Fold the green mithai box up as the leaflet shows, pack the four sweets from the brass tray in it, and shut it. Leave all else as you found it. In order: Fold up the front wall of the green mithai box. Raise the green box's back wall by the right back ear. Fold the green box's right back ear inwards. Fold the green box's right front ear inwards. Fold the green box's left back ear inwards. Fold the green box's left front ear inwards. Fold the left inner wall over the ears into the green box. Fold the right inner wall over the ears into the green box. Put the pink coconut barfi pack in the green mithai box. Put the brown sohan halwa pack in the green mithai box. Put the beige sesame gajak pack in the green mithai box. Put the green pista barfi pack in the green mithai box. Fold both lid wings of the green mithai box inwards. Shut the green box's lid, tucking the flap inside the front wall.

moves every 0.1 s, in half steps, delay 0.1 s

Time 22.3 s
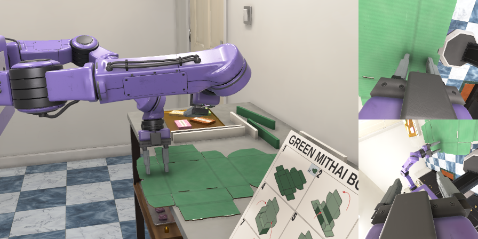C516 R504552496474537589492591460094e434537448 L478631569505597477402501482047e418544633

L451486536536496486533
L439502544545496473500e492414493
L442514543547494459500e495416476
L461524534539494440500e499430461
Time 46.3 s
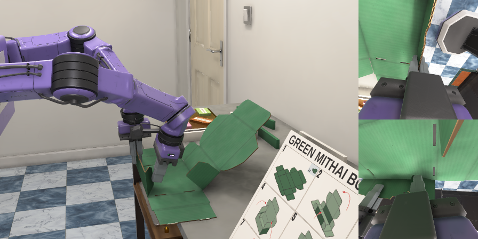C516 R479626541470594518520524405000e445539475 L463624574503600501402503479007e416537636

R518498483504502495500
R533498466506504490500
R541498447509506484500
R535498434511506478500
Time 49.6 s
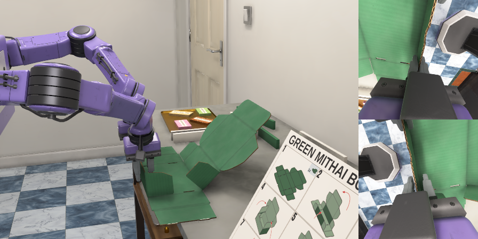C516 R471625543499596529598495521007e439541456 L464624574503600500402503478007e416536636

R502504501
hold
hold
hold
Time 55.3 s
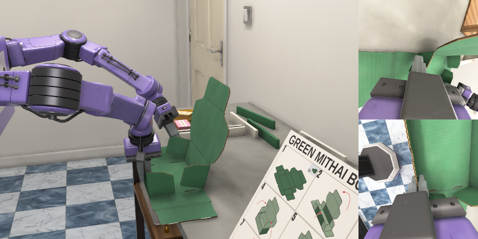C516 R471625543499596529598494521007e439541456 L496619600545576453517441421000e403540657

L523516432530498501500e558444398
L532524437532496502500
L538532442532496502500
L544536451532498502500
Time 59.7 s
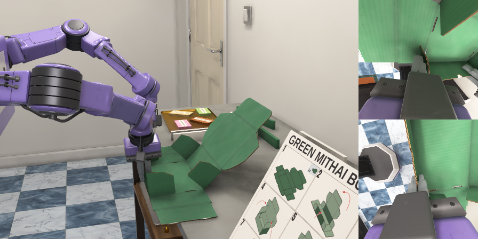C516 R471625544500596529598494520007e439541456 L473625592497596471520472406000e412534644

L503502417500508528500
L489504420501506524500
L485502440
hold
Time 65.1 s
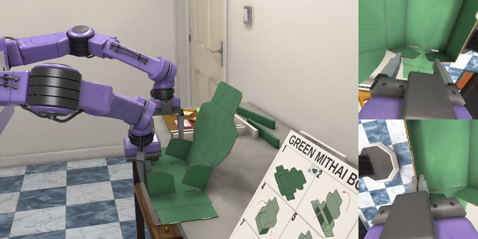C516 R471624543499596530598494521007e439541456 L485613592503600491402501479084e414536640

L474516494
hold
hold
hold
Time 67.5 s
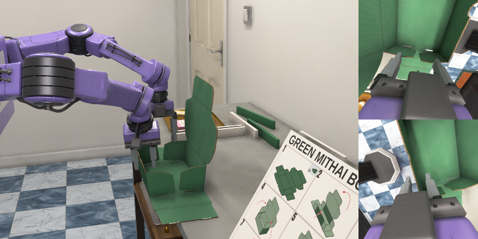C516 R473612542506595531600494500038e437534453 L481614591502600490402500479084e413535641

R550474477512606498500e484464485
R548486476512610496504e491468496
R548494476512612496500
R549502475512612496503
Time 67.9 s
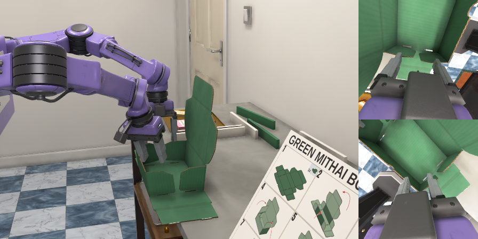C516 R480609539522593529587494452047e435530451 L481614591502600491402500479084e413535641

R550512473514612497500e508474529
R552524472514612497500e515484538
R550538477512596498500e521498545
R548552487507572499497e524512547
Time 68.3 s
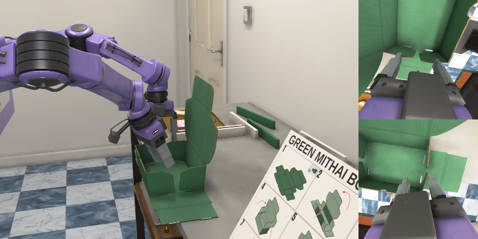C516 R488612534539591515539498408050e437526457 L481614591502600490402500479084e413535641

R543564494504544500500e525524545
R540570501503522499497e524536538
R537572504e521542532
R535574505e520544532
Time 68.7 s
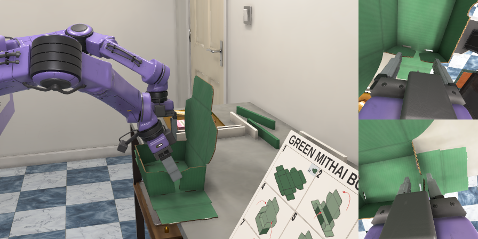C516 R494622534541591509521500402044e440530463 L481614591502600490402500479084e413535642

R528560505e516538526
R517540505500500500460
R509518504500500500460
R504506501500500500485
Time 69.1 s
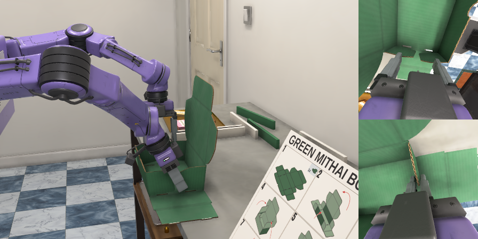C516 R498629534541591509521500402007e442535466 L481614591502600490402500479084e413535642

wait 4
R502508501
R502510501
hold
R502512501
hold
hold
L492480510494486504494
L484456519486470507477
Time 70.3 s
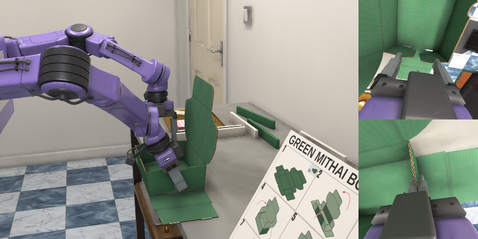C516 R498629535541591509521500402006e442535467 L481614591503600490402500479084e413535642

L469452539473446513500
L457470554463426517484e434490590
L447496567455412521500e422512602
L445516573452406522484e408522605
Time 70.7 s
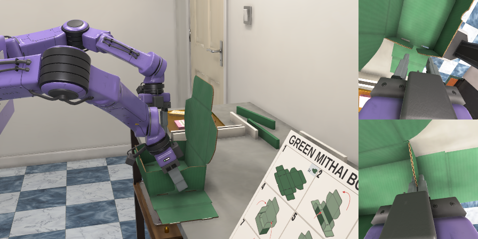C516 R498629535541591509521500402006e442535467 L475608597501597477412490453045e405532654

L446532575450404523500e399534601
L446544575450404523484e392538592
L448552576450402523500e386548584
L449556579452404524487
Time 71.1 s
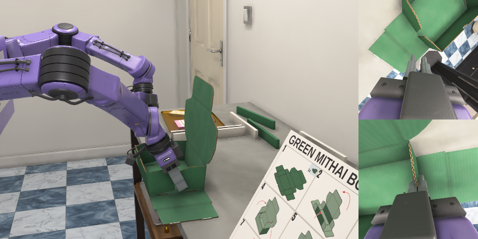C516 R498629535541591509521501402006e442535466 L467613608508589454448465422013e388538669

L451560584454410522500
L453564589459420520500
L459570596471442514500
L465572596482466508500
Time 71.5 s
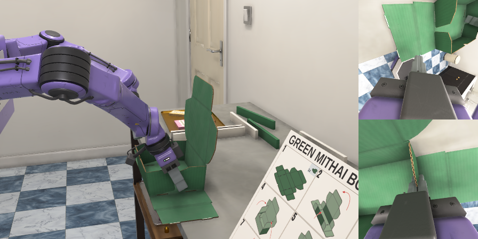C516 R498629535541591509521501402006e442535467 L459622621524578442493441419000e372544677

L479554573492484503500
hold
L497514518
hold
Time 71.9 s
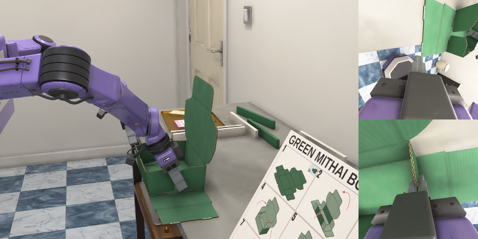C516 R498629535541591509521501402006e442535467 L455629632529575440503437422000e368547678

hold
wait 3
L504502500
hold
L504502500
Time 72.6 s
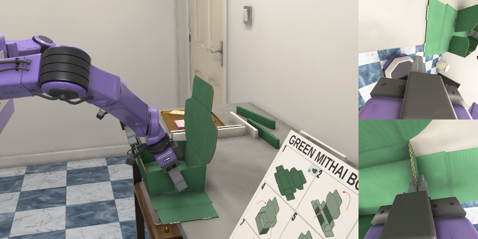C516 R498629535541591509521501402006e442535467 L455630633529575440503437422000e368547678

hold
hold
L508522486
L513540473
L516558461
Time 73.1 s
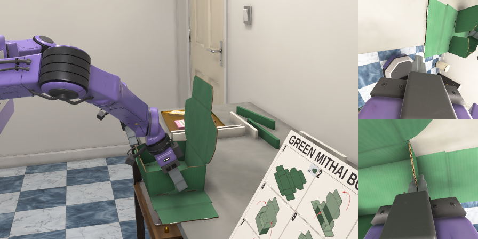C516 R498629535541591509521500402006e442535467 L455631632529575440503437422000e368547678

L518556460
L515522463497500501500
L511478468494500504500
L510442476492500510500e502486501
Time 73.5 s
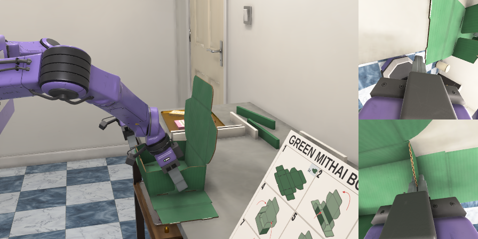C516 R498629535541591509521500402006e442535467 L458638626528575440503437423000e375550676

L509424478490500515510
L510420476493500519507
L511418472496500520505
L511420472503500520500
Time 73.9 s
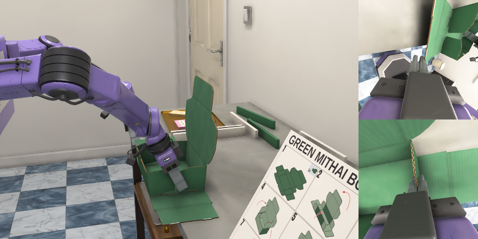C516 R498629535541591509521501402007e442535467 L459627623523574437508434426006e375547676

L512422470508500518522
L513428467516500515500
L518432462523500512520
R501510498 L521440454529498509500e538446476
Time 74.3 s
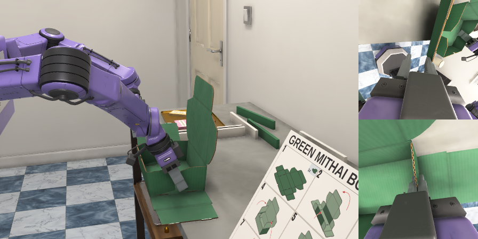C516 R498629535541591509521500402006e442535467 L461613617516580441514440422057e379538674

L525446450531498508511e548440466
L530456443532498506500e557440456
L531462439532498506507e566438445
L534468436530498506500
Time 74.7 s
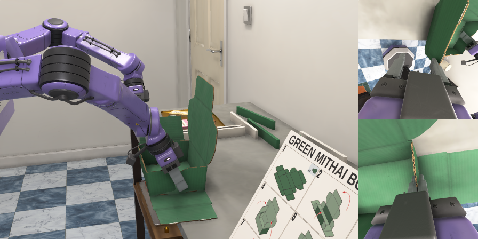C516 R498629534541591509521500402006e442535467 L464606610513588454517452414075e385531670

L537474435528498505500
L539486440522498505500
L543496446516498502500
L547506454513496499500
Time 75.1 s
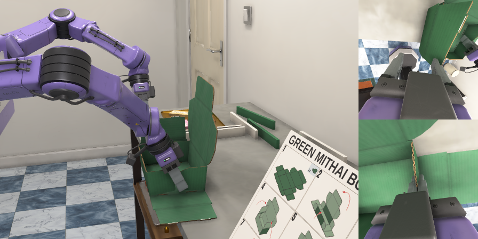C516 R498629534541591508520500402006e442535467 L469602600510594467519466408075e395523660

L548512457512496498497
L547518459510496496500
L546524460509496493500e541508452
L547532465508496490500
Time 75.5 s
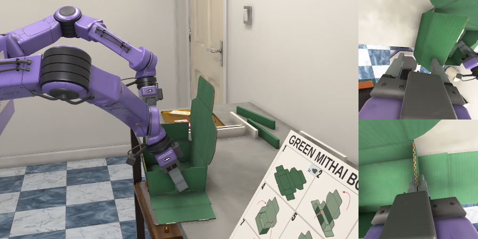C516 R498629534541591508520499402007e442535467 L476604594511596473520472406072e403521651

L545538469507496488494
L545544473505496487500
L544548477506496485500
L541550478509494484500
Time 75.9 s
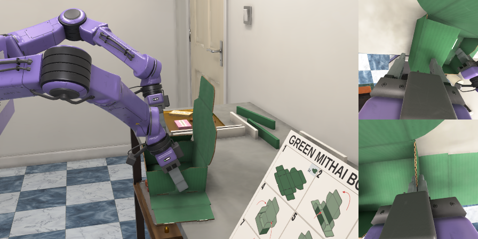C516 R498629534541591507520499402007e443535467 L483610588518596477520474406066e410524643

L536554480512494481497
L531558487519492475500e524494447
L526560493523492470492
L522560505530492463500
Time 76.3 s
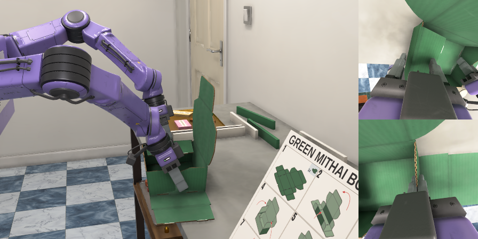C516 R498629534541591507520499402007e443535467 L488619586530594486521479404055e414524635

L516558513535494462497
L509542515542498472500
L506522513546500488492
L502506516546500499500
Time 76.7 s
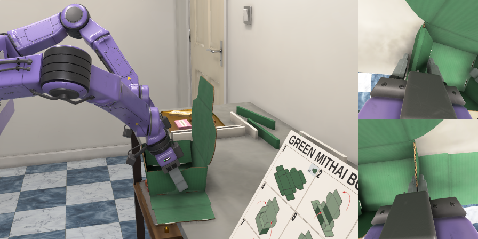C516 R498629534541591508520499402007e443535467 L490626587545589506521496402044e417518618

L501500520541500506490
L500498522530500506500e504504469
L500500517518500503490e502504486
L498500514508498501490
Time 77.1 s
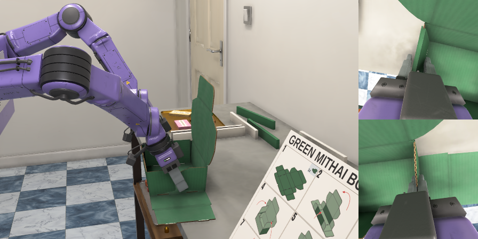C516 R498629534541591508520499402007e442535467 L490626590543588521521513403026e417518612

L498500510500498500490
L499498508494498500490
L501502507488498497490
L502504505486498498491
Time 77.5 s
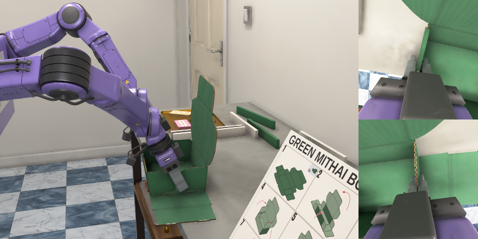C516 R498629534541591509521500402007e442535467 L489625591544588518520510402016e417517614

L504506506486496498492
L504506506488496497493
L505504504490494498493
L505504504494494498500
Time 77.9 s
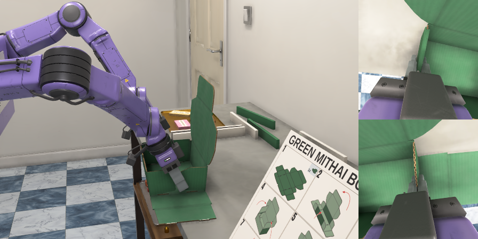C516 R498629534542591508520499402006e442535467 L489626591545589510518501402013e416517618

hold
L504502506
hold
hold
hold
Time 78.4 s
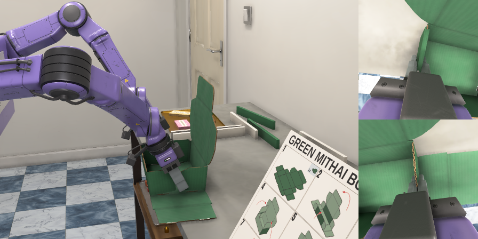C516 R498629534542591508520499402006e442535467 L489626591545589508519500402013e416517618

hold
hold
L502502501500500500500
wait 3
L502500501500500500500
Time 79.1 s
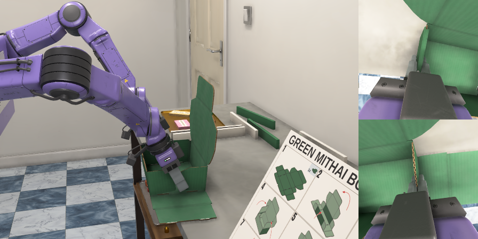C516 R498629535542591508520499402006e442535467 L489626591546589508517500401012e416517618

hold
hold
L502502501
L502502501500498500510
L502502501500498500505
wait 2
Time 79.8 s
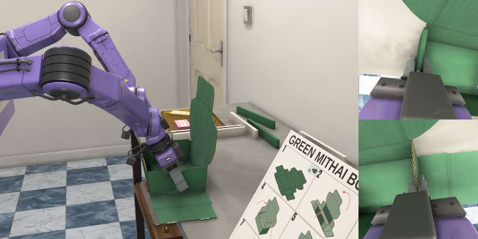C516 R498629535542591508520499402006e442535467 L489626591546589508517500402018e416517618

L506502502
L520504504
L532506506500504500500
L532506506
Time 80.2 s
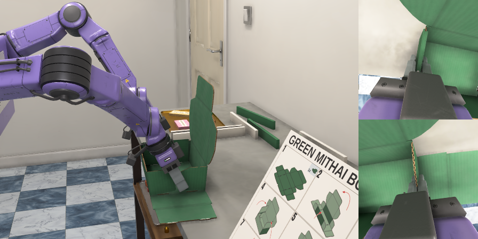C516 R498629534542591508520499402006e442535467 L491626591546589508517500401018e416518619

L520504504500504500500
hold
hold
hold
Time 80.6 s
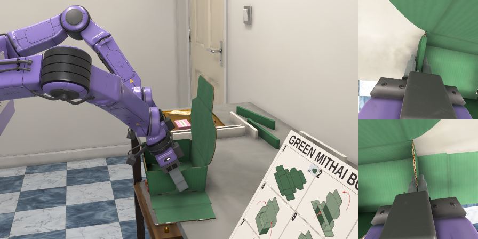C516 R498629534541591508520499402006e442535467 L494626591546589507516500401018e417520619

L501502503501500498482
hold
hold
L504500501500500500500
hold
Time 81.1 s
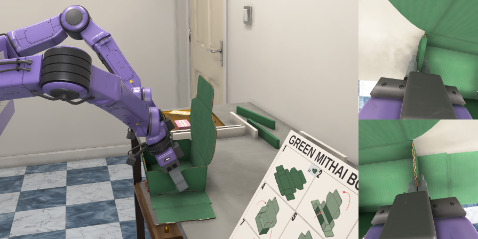C516 R498629535542591508520499402006e442535467 L493627592546588507516500401012e417520619

hold
hold
hold
R498510499502498501509 L502506501500500500509
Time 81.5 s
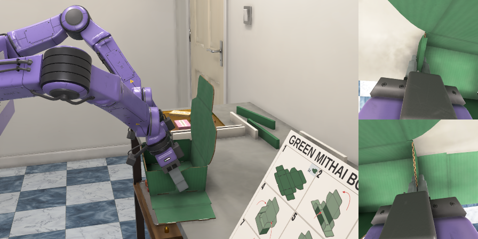C516 R498629534542591508520499402006e442535467 L494627592546589507515500401012e417520619

L502512501
L502516501
R498508499502498501522 L500520500
R498504499 L500524500
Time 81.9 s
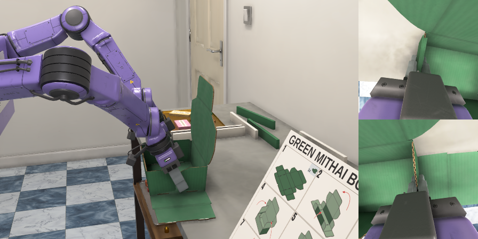C516 R498630534541591508521499402030e443536467 L494627592546588507515500401014e417520619

R502494501 L500528500500500500509
L500528500
L501528498
L501532498
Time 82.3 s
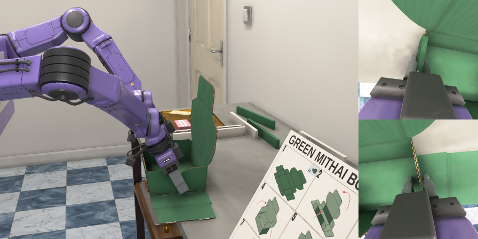C516 R498629534541591509521500402030e442535467 L494629592546589507515500401014e418521619

L503534499
R504502501 L503534499
hold
hold
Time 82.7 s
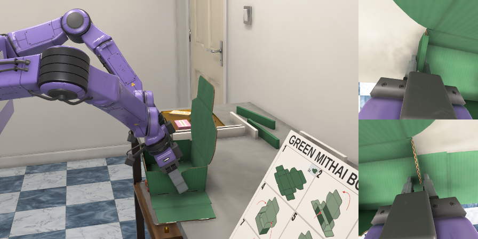C516 R497629534541591509521500402030e442535466 L493630592544590507515500401014e418523619

hold
hold
hold
R506504500
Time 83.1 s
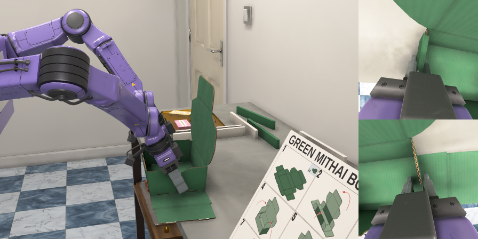C516 R498629534541591509521500402030e442535466 L493630592544590507515500401014e418523619

R508504501
hold
R507504503
R506504502
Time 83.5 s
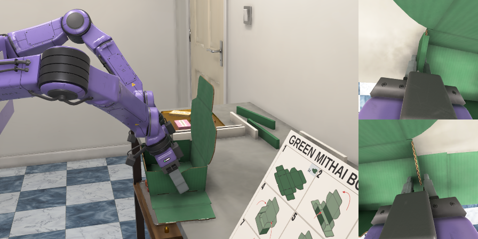C516 R498629534541591509521500402030e442535467 L493630592544590507515500401014e418523619

hold
hold
hold
hold
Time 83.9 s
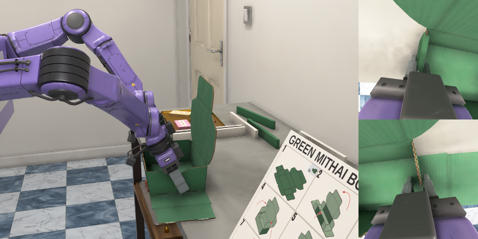C516 R498629535541591509521500402030e442535467 L493630592544590507515500401014e418523619

hold
hold
L504534500e506514485
L504538500
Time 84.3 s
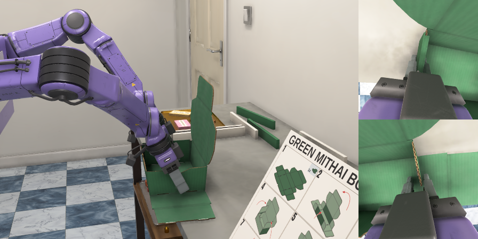C516 R498629534541591509521500402030e442535467 L493630592544590507515500401014e418523619

hold
hold
hold
hold
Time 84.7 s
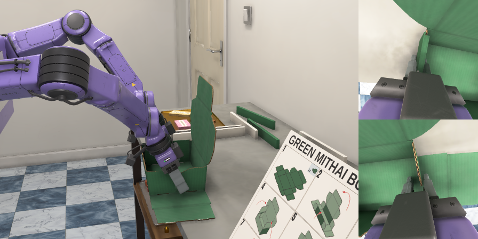C516 R498629534542590509521500402030e442535467 L493630592543590506515500401014e418524620

hold
hold
hold
L506538502
L506540502
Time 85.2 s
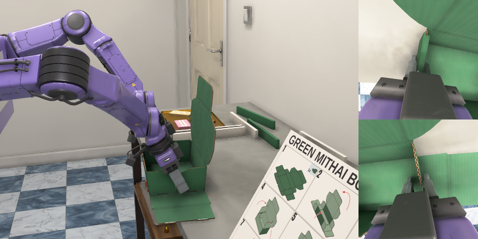C516 R498629534542591509521500402030e442535467 L493630591543590506515500401014e418524620

hold
hold
hold
hold
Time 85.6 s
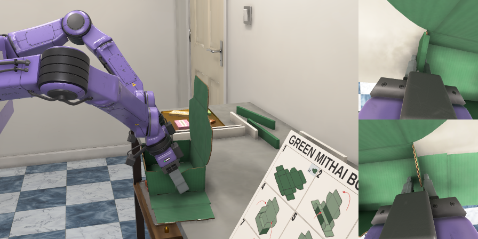C516 R498629534542590509521500402030e442535467 L493631591543590506515500401014e418524620

hold
hold
hold
hold
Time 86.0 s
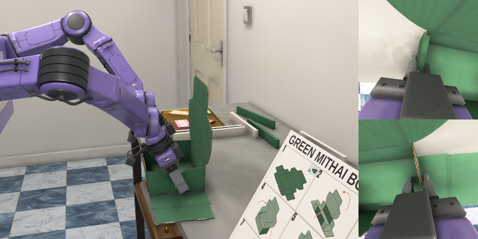C516 R498629534542590509521500402030e442535467 L493631591543590506515500401014e418524621

hold
L506540502504500491500
hold
hold
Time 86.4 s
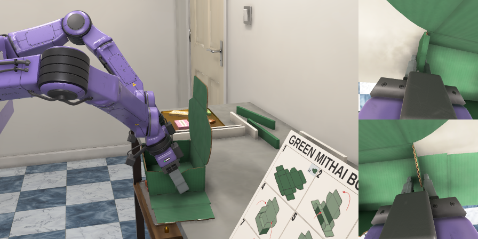C516 R498629534542590509521500402030e442535467 L493631591543590506515499401014e418524621

R506464502 L506520502504500491490
R506424502 L506502502
R504390500502500501500e480446470 L506498500
R497384492505500504493e473452455
